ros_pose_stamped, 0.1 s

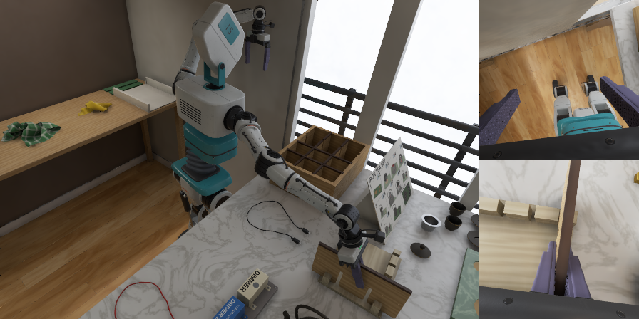R -35 -918 85, 9 -40 -91, -98 -21 0, 10. L 429 97 434, 0 0 -100, 0 -100 0, 128. Base. Camera -735 -1066 982, 55 60 -59, 75 -66 4
right_pose: {position: {x: -0.0348, y: -0.9176, z: 0.0851}, orientation: {x: 0.762, y: -0.613, z: 0.164, w: 0.133}}
right_gripper: {position: 0.0099}
left_pose: {position: {x: 0.4290, y: 0.0965, z: 0.4342}, orientation: {x: 1.000, y: 0.000, z: 0.001, w: 0.001}}
left_gripper: {position: 0.1280}
base: {forward: 0.0000, left: 0.0000, turn_left: 0.000}

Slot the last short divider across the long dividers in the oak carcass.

right_pose: {position: {x: -0.0348, y: -0.9176, z: 0.0931}, orientation: {x: 0.762, y: -0.613, z: 0.163, w: 0.133}}
right_gripper: {position: 0.0000}
left_pose: {position: {x: 0.4289, y: 0.0962, z: 0.4343}, orientation: {x: 1.000, y: 0.000, z: 0.001, w: 0.001}}
